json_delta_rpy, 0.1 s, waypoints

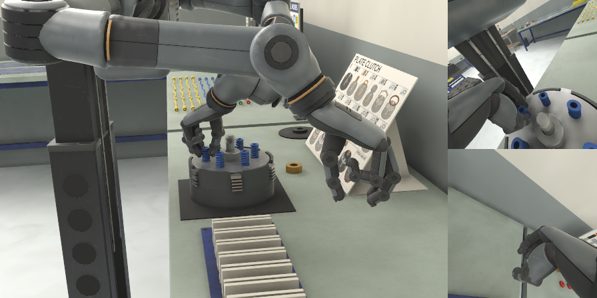R 429 -591 201, -1 1 -100, 98 -18 -1, 29, tips 17 24 124, 26 70 125, 6 70 125, -13 40 67. L 192 -96 116, 4 17 -98, 89 -46 -4, 10, tips 18 -33 123, 25 -60 124, 6 -60 124, -14 -43 56. Base. Camera 273 -1323 493, -3 96 -29, 100 2 -4

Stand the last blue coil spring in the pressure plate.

{"right": {"position": {"x": 0.1, "y": 0.3, "z": -0.7}, "thumb": {"thumb_x": 0.0, "thumb_y": 0.1, "thumb_z": 0.0}, "index": {"index_x": 0.1, "index_y": 0.5, "index_z": -0.1}, "middle": {"middle_x": 0.0, "middle_y": -0.7, "middle_z": -0.1}, "ring": {"ring_x": -0.1, "ring_y": 0.0, "ring_z": 0.1}}, "left": {"position": {"x": 0.1, "y": -0.2, "z": -0.1}, "rotation": {"roll": -0.1, "pitch": -0.7, "yaw": 0.0}, "grip": 0.10, "thumb": {"thumb_x": 0.2, "thumb_y": 0.8, "thumb_z": -0.1}, "index": {"index_x": 0.0, "index_y": 0.1, "index_z": 0.0}, "middle": {"middle_x": 0.0, "middle_y": -0.1, "middle_z": 0.0}, "ring": {"ring_x": 0.1, "ring_y": 0.0, "ring_z": -0.1}}}
